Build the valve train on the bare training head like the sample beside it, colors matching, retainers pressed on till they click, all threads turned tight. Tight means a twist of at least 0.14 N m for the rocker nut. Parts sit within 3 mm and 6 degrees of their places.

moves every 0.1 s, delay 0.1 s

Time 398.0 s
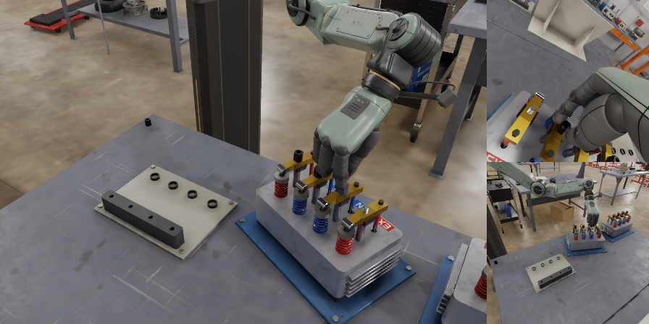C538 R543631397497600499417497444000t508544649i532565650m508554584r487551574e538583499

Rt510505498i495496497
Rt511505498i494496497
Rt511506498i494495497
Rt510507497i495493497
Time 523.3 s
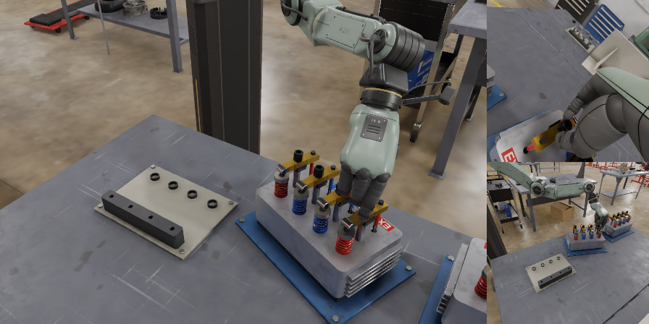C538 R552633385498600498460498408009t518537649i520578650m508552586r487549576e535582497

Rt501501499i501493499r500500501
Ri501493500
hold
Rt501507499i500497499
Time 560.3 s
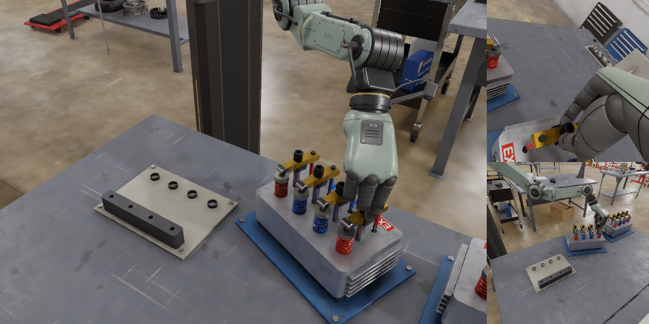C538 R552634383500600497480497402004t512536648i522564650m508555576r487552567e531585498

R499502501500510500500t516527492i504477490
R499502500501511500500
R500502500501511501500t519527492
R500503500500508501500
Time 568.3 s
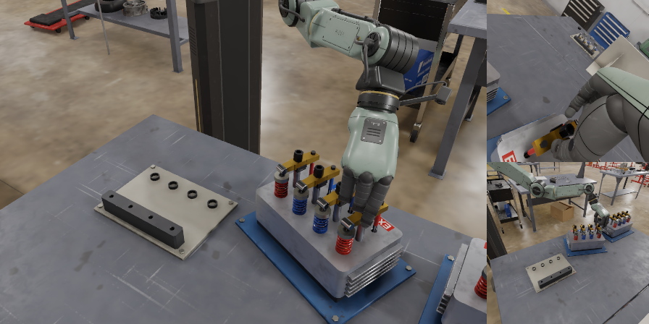C538 R552633383499600496468496405026t520524648i520585650m508553589r487548580e533583497

R498500499500482501500
R498500499500482500500
R499500499500483499500t500501500
R500500500500484500500t500502500
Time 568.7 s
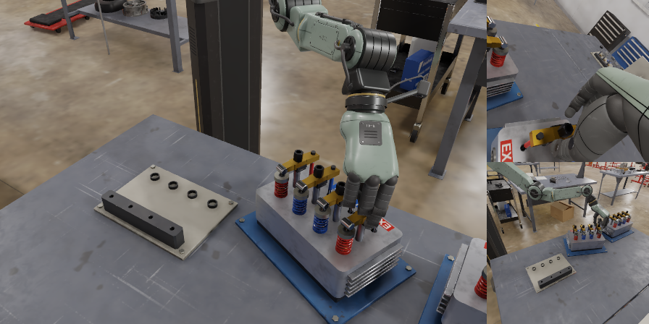C538 R552634383499600497494497400026t520523649i520585650m508553589r487548580e529586498

R500499500500484500500
R500499500501484500500t500503499
R499499499501484500500
R500500499500485500500t499503500
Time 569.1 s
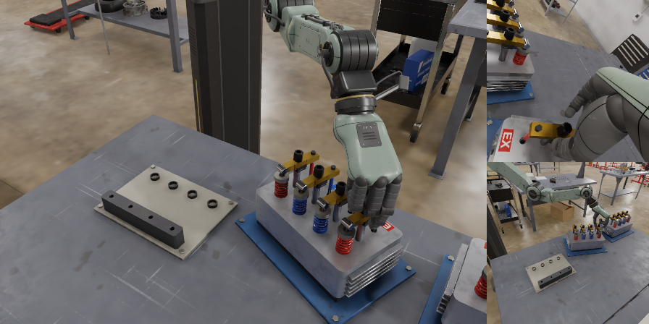C538 R552633383499600497519497402024t520526649i520585650m508553589r487548580e525586497

R500501500500484499500
R500500500501484500500
R500499500501484500500
R499499500500483500500
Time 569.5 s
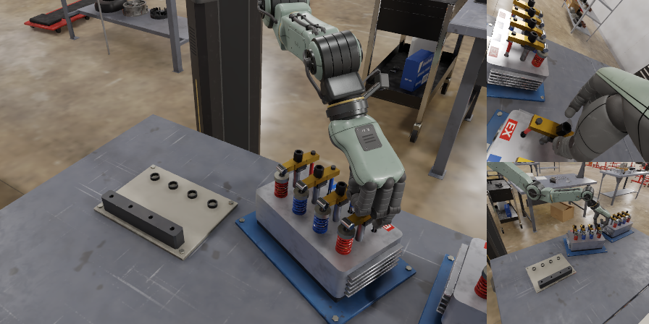C538 R552633383500600498543498410022t519528649i520585650m508553589r487548580e522583494

R499500500500483500500
R500499500500488499500
hold
R500500501501499500500
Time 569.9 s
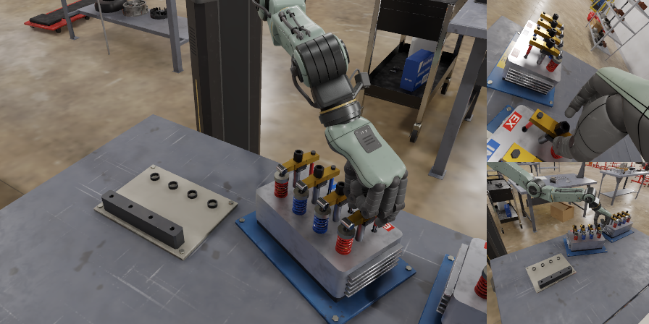C538 R552633382501600498560498420021t519528649i520585650m508553589r487548580e519577490

hold
R500500500
hold
hold
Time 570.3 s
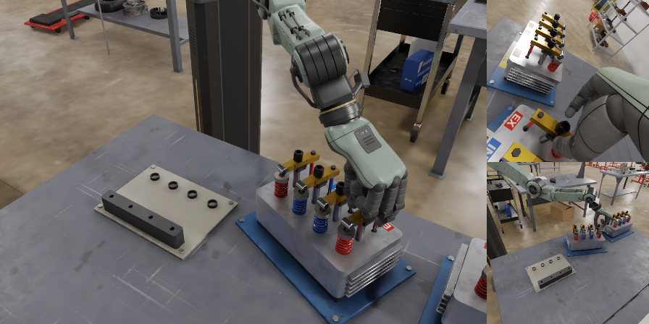C538 R552633383500600499561499421021t519528649i520585650m508553589r487548580e519576490

hold
Rt500502500
Rt500505500i500496500
hold
Rt500505500
Rt500501500i500496500
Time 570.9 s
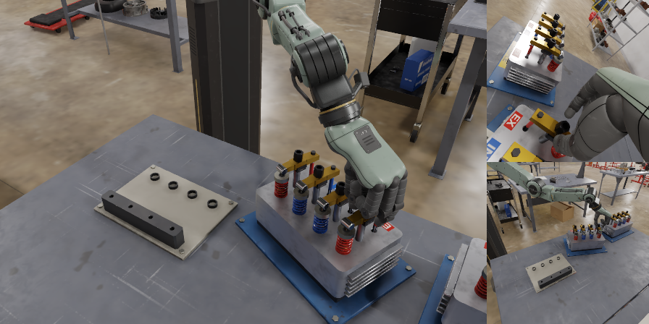C538 R552633383500600499561499420017t519532649i520583650m508553589r487548580e519576490

Rt500499500i500496501
Ri500496500
Ri500495500
Ri501493500
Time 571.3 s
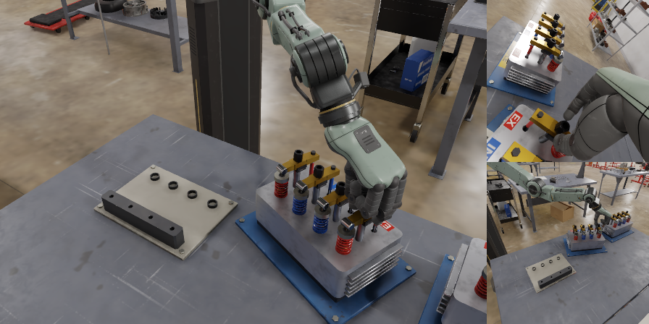C538 R552633383500600499561499420015t519532649i520579651m508553589r487548580e519576490

hold
Ri501494500
Ri501493500
hold
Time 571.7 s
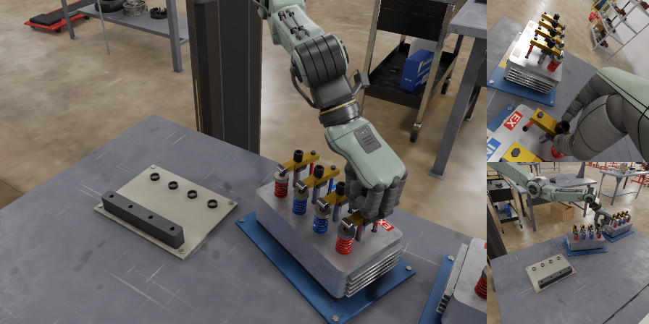C538 R552633383500600499561499420012t519532649i521572651m507553590r487548580e519576490

Ri500494500
Rt500504499i500497499
R500501501t502522494i503480491m501499498r500500498
R500502501t504532489i506471485m501500496r500500496
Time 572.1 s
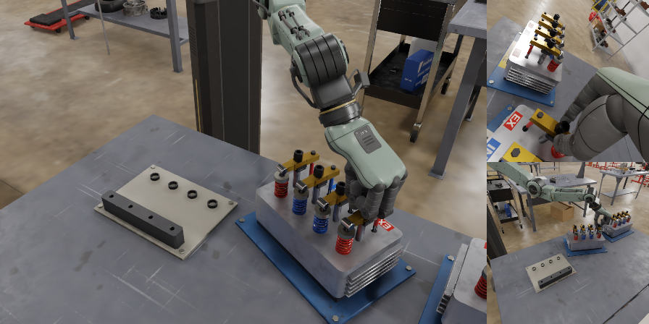C538 R552633383500600499561499420009t519532649i522566651m507553590r487548580e519576490

Rt503524493i504477490
R501502501t504527491i505473487m500500496r500500496
Rt505532488i506469484m500500496r500500497
R502503502500500500500t506535485i505464479m500500496r500500497
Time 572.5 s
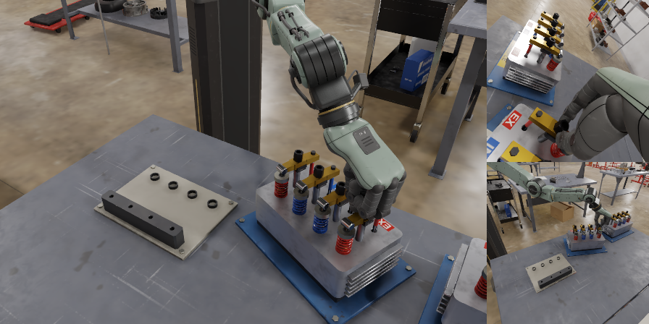C538 R551634382500600498560498420002t518537648i525565650m508553585r487548576e519576490

R501503501t507539482i507460476m500500496r500501497
Rt509543479i510457472m500500496r500501497
R502503502t510541479i510457471r500501497
R502503502t510543478i510455470m500500497r500501497
